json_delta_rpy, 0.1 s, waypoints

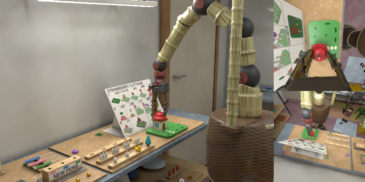R 513 111 133, 0 0 -100, -98 -21 0, 56. Base. Camera -771 1320 645, 76 -61 -21, -63 -78 -1

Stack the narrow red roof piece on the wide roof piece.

{"arm": {"position": {"x": -0.3, "y": -0.4, "z": -1.6}, "rotation": {"roll": 0.2, "pitch": -0.3, "yaw": 0.0}, "grip": 0.51}, "base": {"forward": 0.3, "left": -0.5, "turn_left": 0.0}}
